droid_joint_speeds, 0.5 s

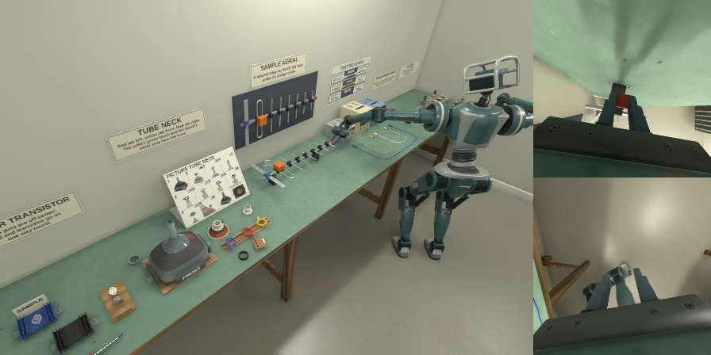R joints 94 80 -88 127 -86 94 -111, 341 -323 185, 0 0 -100, -37 -93 0, 40. L joints 62 87 -95 66 -125 88 128, 186 779 75, -60 56 -58, -68 -73 -1, 21. Torso joints 348. Base. Camera -1656 1097 1113, 80 7 -60, 9 -100 1

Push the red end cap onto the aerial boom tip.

[0.00, 0.00, 0.00, 0.00, 0.00, 0.00, 0.00, 0.63, 0.00, 0.00, 0.00, 0.00, 0.00, 0.00, -0.01, 0.68, 0.000, 0.000, 0.000, 0.000]
